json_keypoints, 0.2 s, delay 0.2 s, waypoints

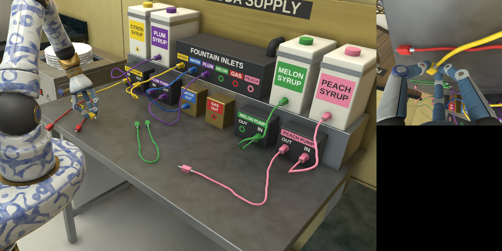R 407 209 38, 5 -49 -87, 100 2 5, 9, tips 0 -26 146, 5 2 147, -5 2 147. Base. Camera -230 -817 648, 66 57 -49, 67 -74 4
{"arm": {"points": [400.3, 268.3, 142.2, 392.4, 208.8, 37.3, 420.9, 209.4, 38.7], "thumb": [0.0, -26.1, 146.1], "index": [4.9, 2.1, 146.6], "middle": [-5.1, 1.6, 147.4]}, "base": [0.0, 0.0, 0.000]}

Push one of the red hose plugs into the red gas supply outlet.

{"arm": {"points": [402.2, 275.4, 148.5, 352.9, 241.9, 41.5, 392.8, 214.1, 42.9], "thumb": [0.0, 1.1, 131.9], "index": [-29.1, -16.8, 114.6], "middle": [30.0, -17.3, 113.3]}, "base": [0.3, 0.1, -0.001]}
